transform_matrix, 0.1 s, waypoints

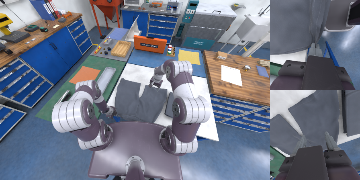R 497 -153 995, 1 0 -100, -49 -87 0, 65. L 278 204 841, 10 -18 -98, -97 22 -14, 3. Base. Camera 13 3 1691, 55 3 -84, 5 -100 0
right matrix: 0.871 -0.492 0.008 0.497 -0.492 -0.871 -0.002 -0.153 0.008 -0.002 -1.000 0.995; gripper: 0.065
left matrix: -0.238 -0.966 0.099 0.278 -0.959 0.218 -0.181 0.204 0.153 -0.138 -0.978 0.841; gripper: 0.003
base: 0.000 0.000 0.000

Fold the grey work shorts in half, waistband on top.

left matrix: -0.227 -0.969 0.100 0.280 -0.961 0.206 -0.184 0.195 0.158 -0.138 -0.978 0.841; gripper: 0.000
base: 0.002 0.003 0.017
